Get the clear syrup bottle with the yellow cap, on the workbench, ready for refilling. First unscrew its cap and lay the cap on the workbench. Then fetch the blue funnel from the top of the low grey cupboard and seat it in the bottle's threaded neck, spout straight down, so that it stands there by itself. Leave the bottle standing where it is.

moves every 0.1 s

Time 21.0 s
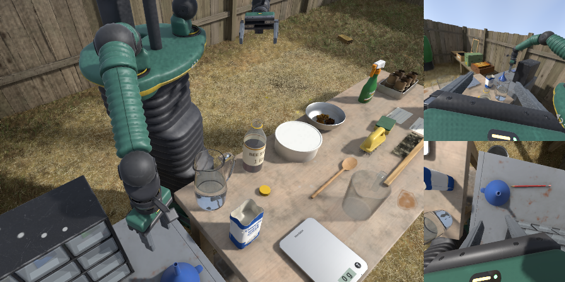C543 R462672343500600501453501412058e443569411 L541606497485520403402506516110e506528567

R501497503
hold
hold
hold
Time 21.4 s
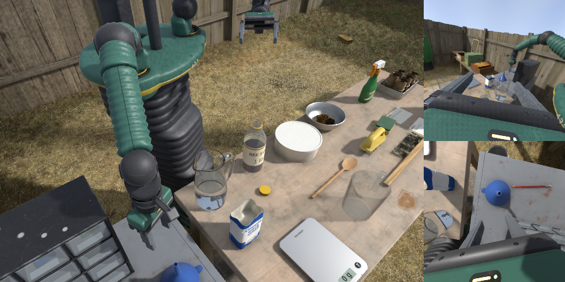C543 R463671344500600500453500412058e443568411 L541606497485520403402506516110e506528567

R502499497498503499494 L499499502500501500494
R506501492497507496500
R512503486495511493500 L500499502500500500494
R517505480492515491494
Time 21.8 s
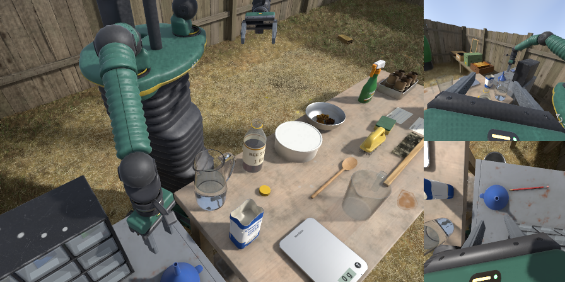C543 R466673340505600496445500416052e443570411 L541606497485520403402506517098e506529567

R519509477491516490500 L499498501500500500494
R518514478492516490500
R513521483494513492500 L499499502500500500494
R508525489495508495500
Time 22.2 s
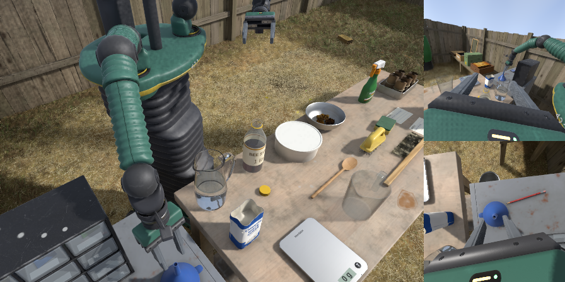C543 R473679331516597484428500431046e443576409 L541606497485520403402506517086e506528567

R504526496 L500499502499500500494
R501524500498501499500
R500518501 L499498502500500500494
R500511502 L499498502
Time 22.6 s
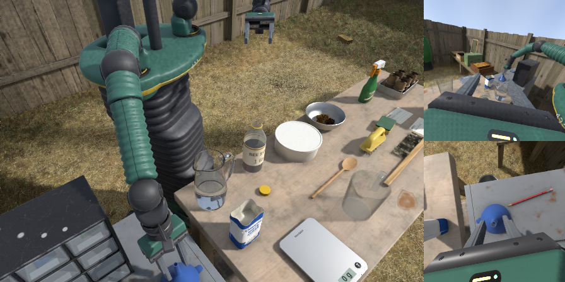C543 R474690329517597481426500433046e443583407 L541606497485519403402506517074e506529567

L499499502500500500494
R499500502
L500499502500500500494
hold
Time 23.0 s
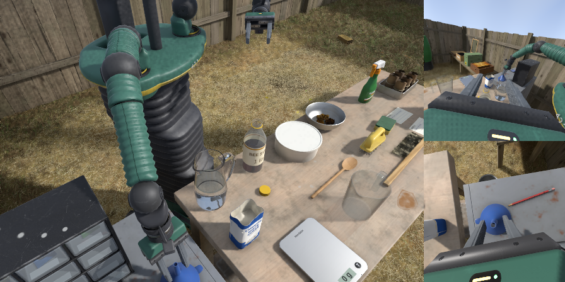C543 R474692329517597480426500433046e444584407 L541606497485520403402506517062e506529567

L499498502500500500494
hold
L499499502499500500494
hold
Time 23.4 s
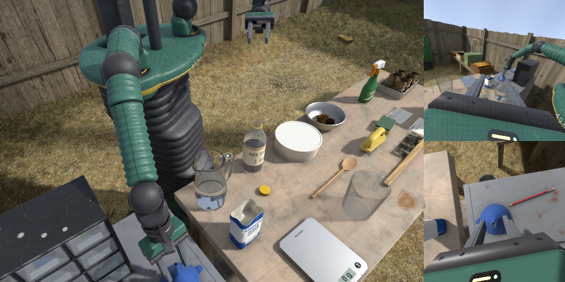C543 R474692329517597480426500433046e444584407 L541606497485520403402506517050e506529567

L500499502500500500494
hold
L499498501500500500494
hold
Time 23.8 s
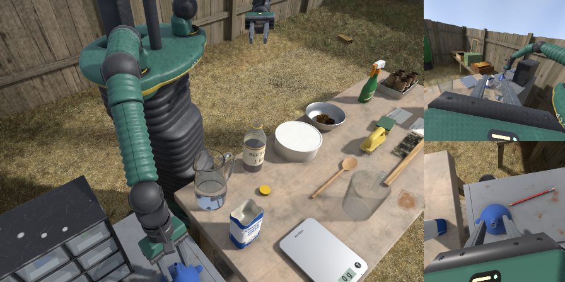C543 R474692329517597480426500433046e444584407 L541606497485520403402506517038e506529567

L499499502500500500497
R500498501500500500497
hold
R500497502500500500497
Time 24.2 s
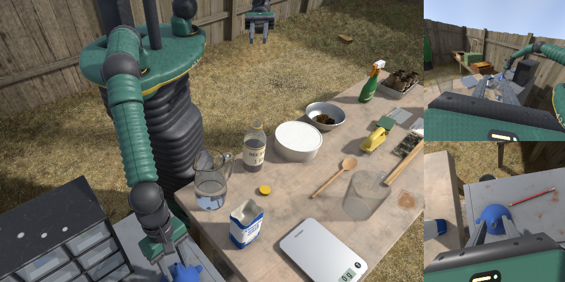C543 R474692329517597480426500433043e444584407 L541606497485520403402506517035e506529567

R499497502500500500497
hold
R499498501500500500497
hold
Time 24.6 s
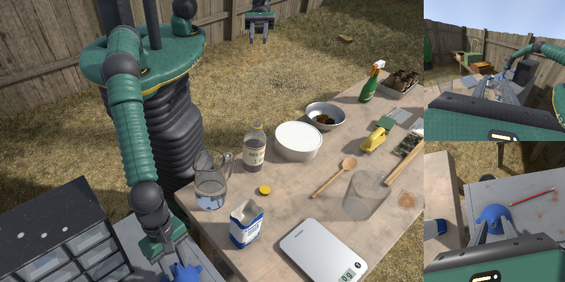C543 R474692329517597481426500433037e444584407 L541606497485520403402506517035e506529567

R500498501500500500497
R500498502
R500498502500500500497
hold
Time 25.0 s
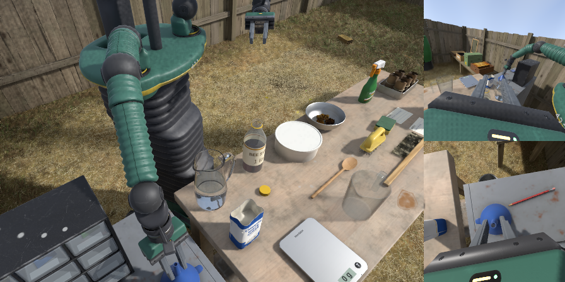C543 R474692329517597481426500433031e444584407 L541606497485520403402506517035e506529567

R499498502499500500497
hold
R499497501500500500497
hold
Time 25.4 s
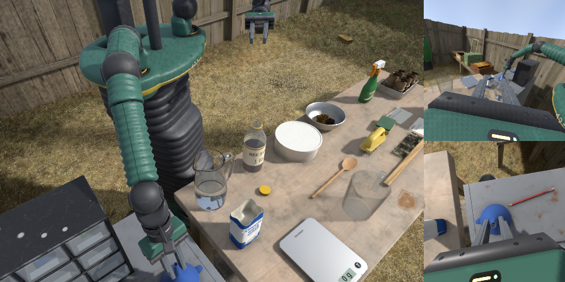C543 R474692329517597480426499433025e444584407 L541606497485520403402506517035e506529567

R500498501500500500497
hold
R500498502500500500497
hold
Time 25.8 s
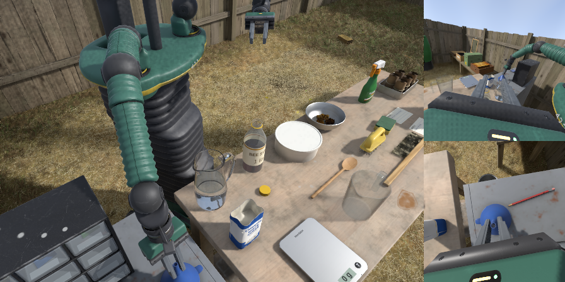C543 R474692329517597481426500433018e444584407 L541606497485520403402506517035e506529567

R499498502500500500497
hold
R499498501500500500497
hold
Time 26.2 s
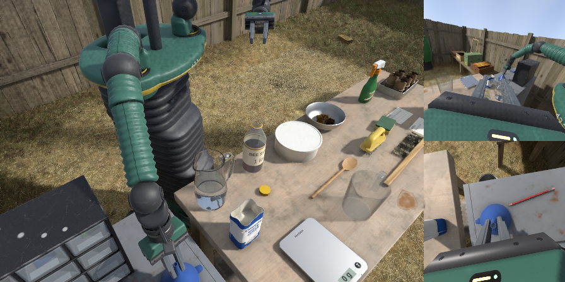C543 R474692329517597481426500433017e444584407 L541606497485520403402506517035e506529567

R500498502499500500497
R500496502
R500491502500500500497
R500483502
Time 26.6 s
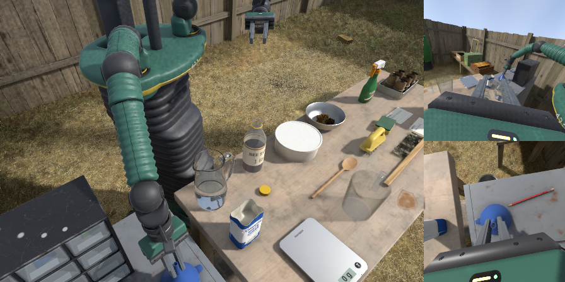C543 R474691329517597480426499433017e444583407 L541606497485520403402506517035e506529567

R500473503500500499500
R501462506501500498500
R504453511503499497500
R506447515504499496500
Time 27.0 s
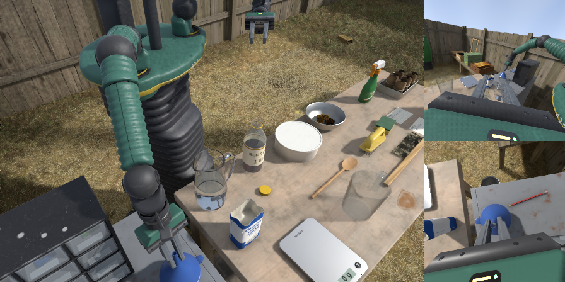C543 R475676331519596482426502433017e442572409 L541606497485520403402506517035e506529567

R508443519504499495500
R511442524506499494500
R513444528507498492500
R515449532509498490500
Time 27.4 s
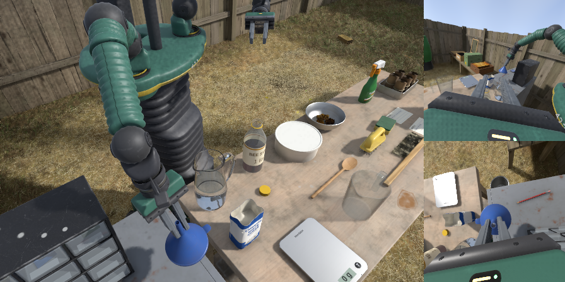C543 R480653340528595489428514432017e438557416 L541606497485520403402506517035e506529567

R518456539511497488500
R522462546513497486500
R525467552515497483500
R527470556516496482500
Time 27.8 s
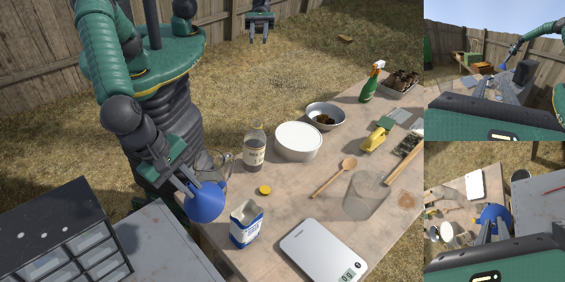C543 R489637358546588507435539434017e432547422 L541606497485520403402506517035e506529567

R528471558516495481500
R528472558516496481500
R528473558517496481500
R527476558517496482500
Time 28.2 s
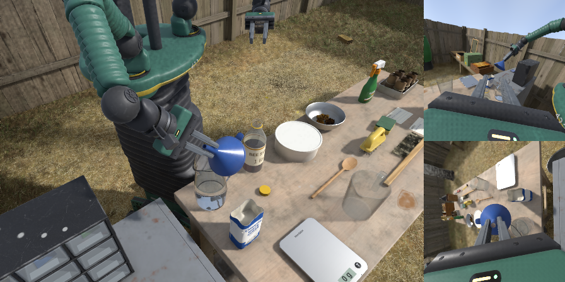C543 R499627379564572526451565442017e425543426 L541606497485520403402506517035e506529567

R527480558516496482500
R527484559515496482497
R527488559514496483500
R527490559514497484500
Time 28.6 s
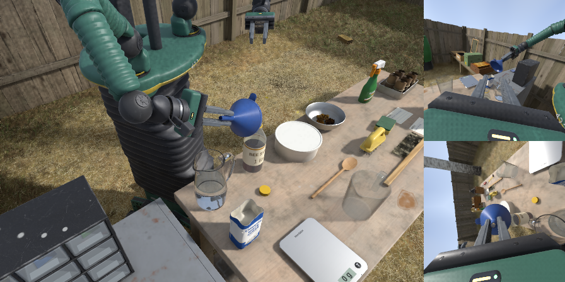C543 R513620407579543544476588458017e421543426 L541606497485520403402506517035e506529567

R527491560514497484500
R527491560514497484500
R526490559514496483500e496529477
R526491558514496483500
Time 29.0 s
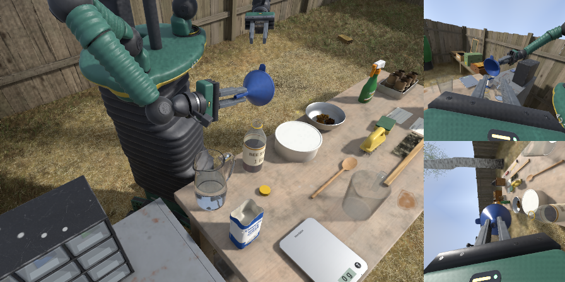C543 R523617428583518553495597474017e419550420 L541606497485520403402506517035e506529567

R525491558514497484500
R523491555513497485500
R521492549512498487500
R517494539509498489500
